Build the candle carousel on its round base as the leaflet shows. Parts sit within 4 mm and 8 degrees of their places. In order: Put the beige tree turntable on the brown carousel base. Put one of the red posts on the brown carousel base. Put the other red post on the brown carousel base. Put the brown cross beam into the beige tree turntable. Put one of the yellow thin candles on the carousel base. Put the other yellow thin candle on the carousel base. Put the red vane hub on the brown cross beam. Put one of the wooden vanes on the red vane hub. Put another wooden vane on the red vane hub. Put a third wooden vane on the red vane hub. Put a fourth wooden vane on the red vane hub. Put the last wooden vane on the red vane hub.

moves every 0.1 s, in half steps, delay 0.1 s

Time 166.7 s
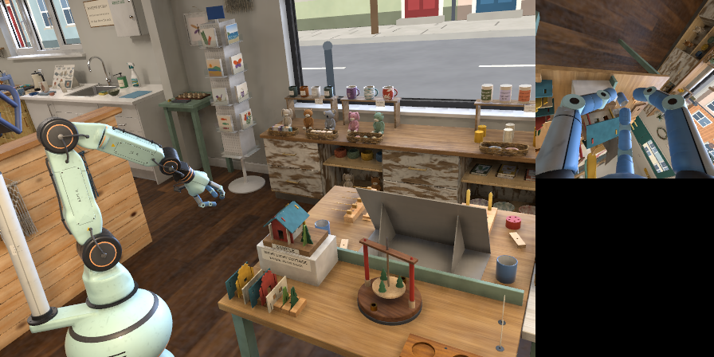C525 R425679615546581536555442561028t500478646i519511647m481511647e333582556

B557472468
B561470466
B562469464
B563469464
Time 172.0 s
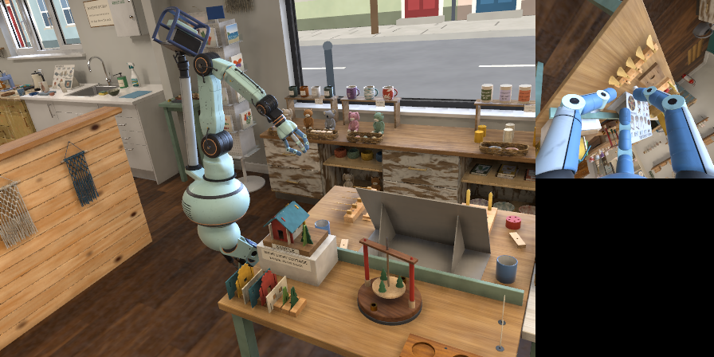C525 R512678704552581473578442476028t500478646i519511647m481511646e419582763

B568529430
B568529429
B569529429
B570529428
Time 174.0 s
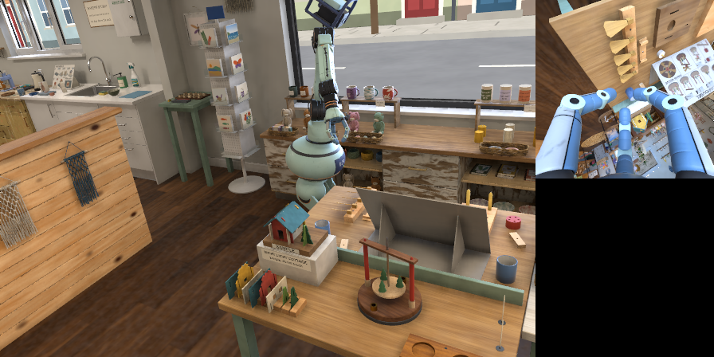C525 R552679717502581442516442420028t500478646i519511647m481511647e560582827

B555524443
B553523444
B550522447
B548521450
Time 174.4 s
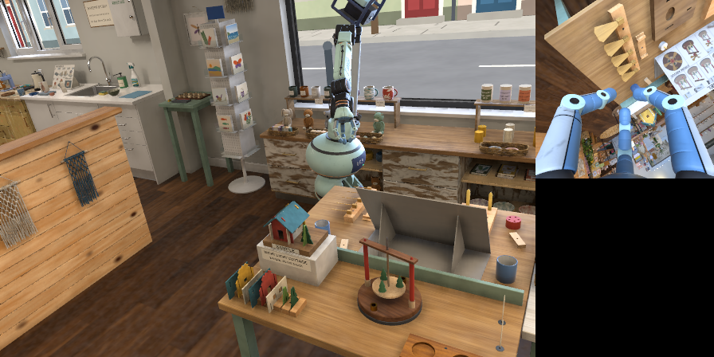C525 R560679715491581442502442418028t500478646i519511647m481511647e586582822

B546520453
B543519455
B540518457
B537517460
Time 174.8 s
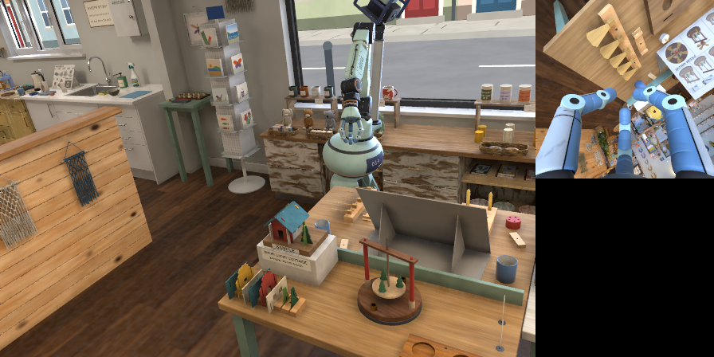C525 R565679712483581444490442419028t500478646i519511647m481511646e607582814

B534516464
B532515467
B529514470
B526512473
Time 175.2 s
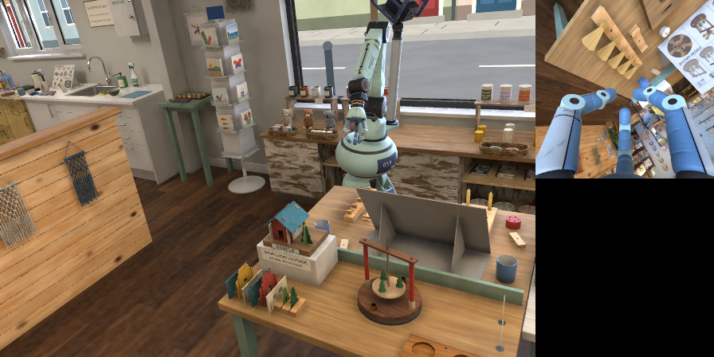C525 R569679709477581447481442421028t500478646i519511647m481511647e622582806

B522511476
B520510479
B517508483
B513506486
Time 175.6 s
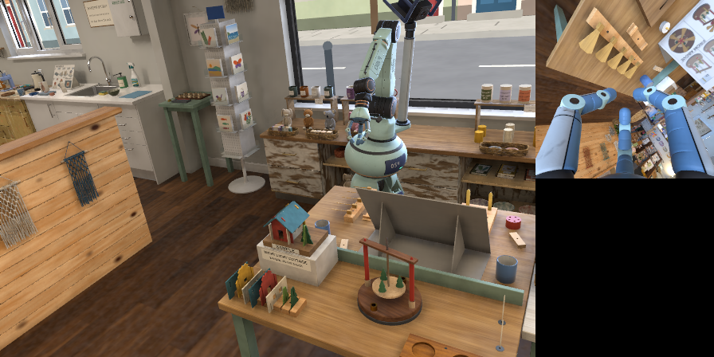C525 R572679708473581448475442422028t500478646i519511647m481511647e632582800

B510505489
B507503493
B503502496
hold
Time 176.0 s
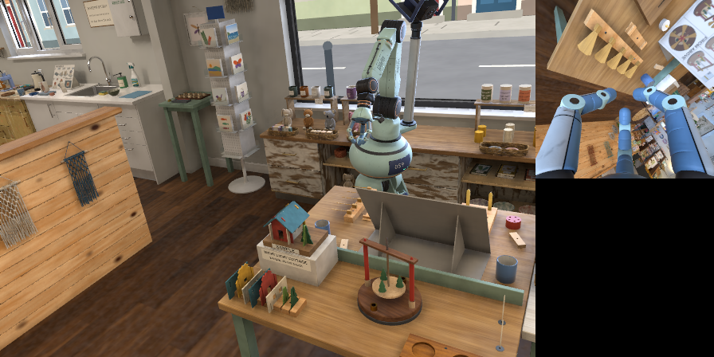C525 R573679706471581449472442423028t500478646i519511647m481511647e636582796

hold
hold
hold
hold
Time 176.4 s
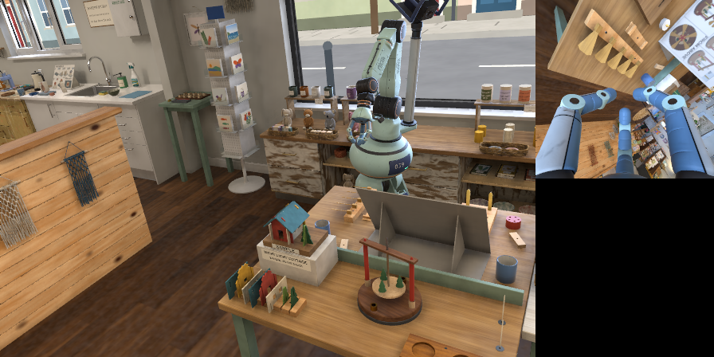C525 R573679707471581449472442423028t500478646i519511647m481511646e636582796

hold
hold
R510502493502498499500
R523502483
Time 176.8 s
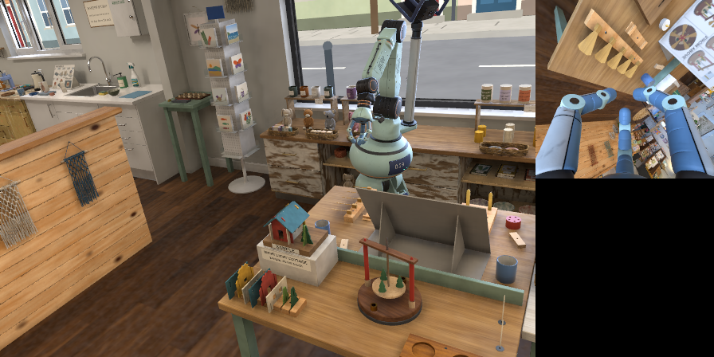C525 R573679707471581450472442423028t500478646i519511647m481511647e636582796

R541504469506494499500
R556506458508492499500
R570510447509488496500
R583512437510482493500
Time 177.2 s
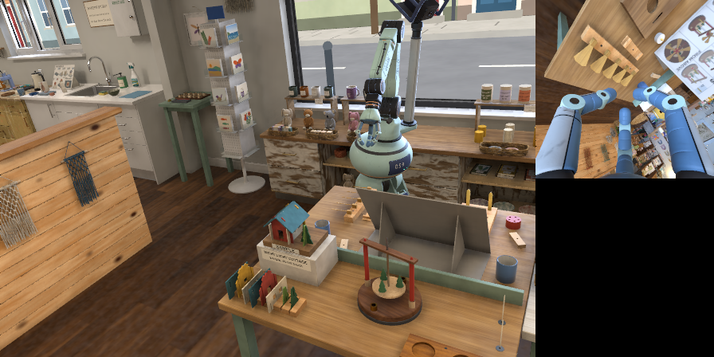C525 R581680701473583452474446420028t500478646i519511647m481511647e635582795

R589512434508478492500
R589512434503476492500
R590514436499474492500
R591516433497472493500
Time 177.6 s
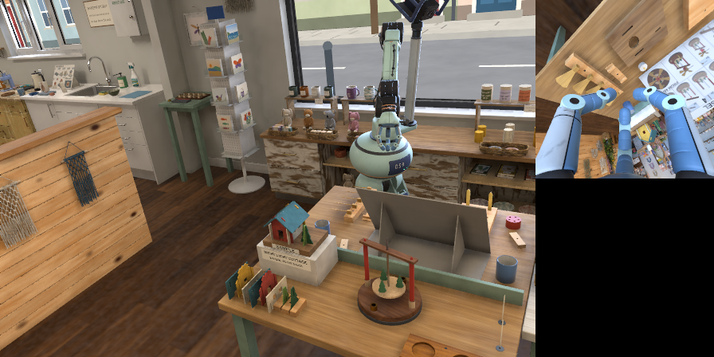C525 R603683685485587453486452414028t500478646i519511647m481511647e632583787

R591516433496472495500
R589516434495472498500
R591518433498472501500
R591518433503474503500
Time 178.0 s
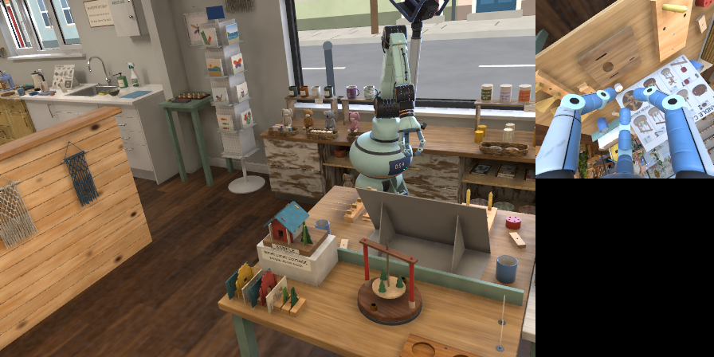C525 R622686671496586450503450414028t500478646i519511647m481511647e632586777

R590520432511474504500
R589522434518476505500
R585524436525478507500
R580526438531480506500
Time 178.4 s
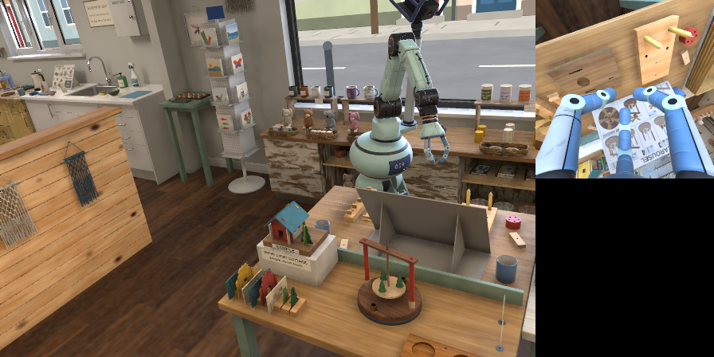C525 R643691657501591460521460411028t500478646i519511647m481511647e636592761

R573528442531482506500
R564530447530484504500
R559532454529486500500
R554538459527488501500
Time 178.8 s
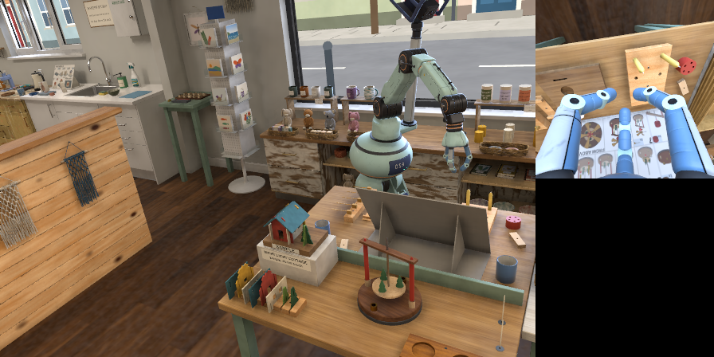C525 R658697645500599483534484407028t500478646i519511647m481511647e643608740

R540544467521490502500
R531550475515492500500
R518542486508496499500
R507532495504498498500
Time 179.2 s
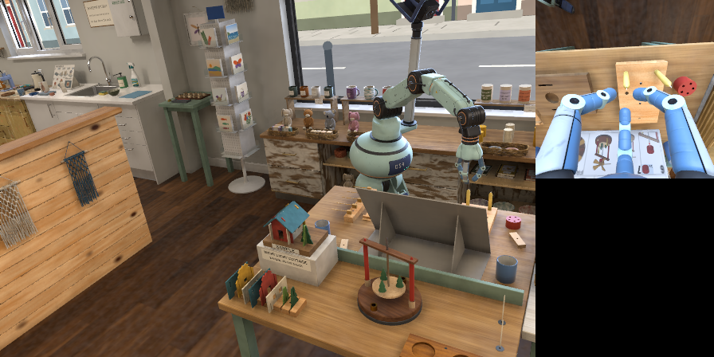C525 R666707639500600498541498409028t500478646i519511647m481511647e648628725

R500516500
hold
hold
hold
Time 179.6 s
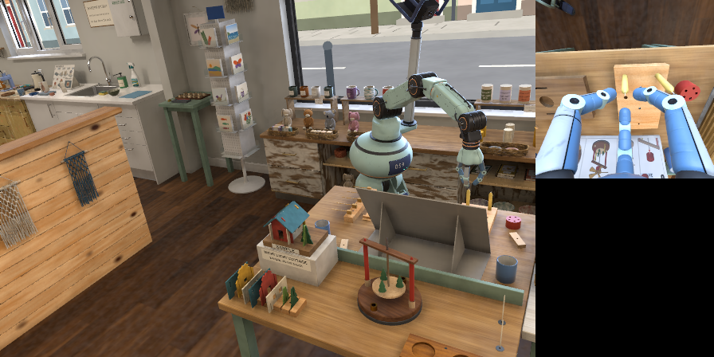C525 R667710639501600499541499409028t500478646i519511647m481511647e648631723

R499510498
R499520498
R499532498
R501538497
R501542497
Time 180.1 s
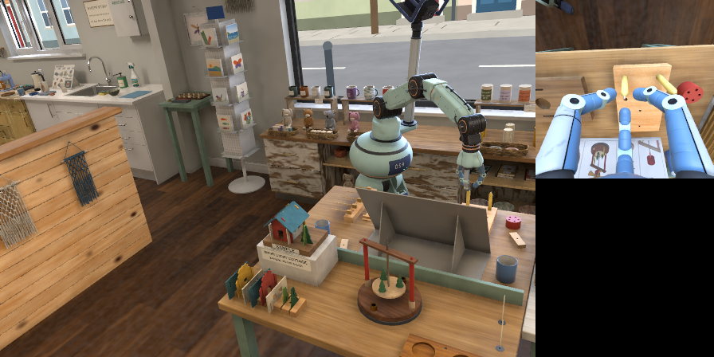C525 R667713639501600499541499409028t500478646i519511647m481511647e648633722

R500540500
R500532500
R500522500
R500510500
